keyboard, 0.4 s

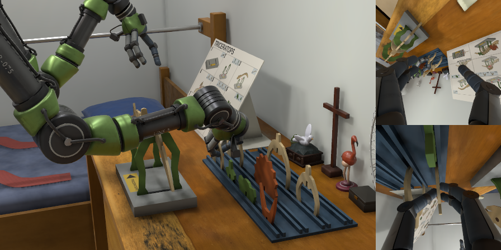R 65 522 1341, -19 74 64, -96 0 -28, 0, tips 0 -8 144, 12 9 146, -12 9 146. L -128 325 1565, 35 86 -38, 46 20 87, 79, tips 0 49 145, 12 -48 147, -12 -47 147. Base. Camera 593, -1 32 95, 100 4 0

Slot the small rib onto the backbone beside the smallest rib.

R> a1 r8 index 0 -2 -1 middle 0 -1 -1
